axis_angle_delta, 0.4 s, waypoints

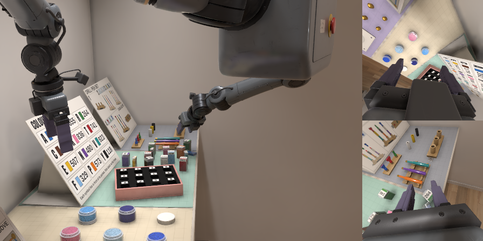R 536 -588 98, 60 -46 -65, -61 -79 0, 42. L 483 166 265, 5 -19 -98, 88 -46 14, 94. Base. Camera -216 836 533, 46 -85 -24, -88 -47 -1

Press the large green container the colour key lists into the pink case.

right position: -0.3 -0.4 -1.0; rotation: -0.05 -0.02 -1.00 25.4; gripper: 3.9
left position: 0.0 0.0 0.0
base: 0.0 0.0 0.0
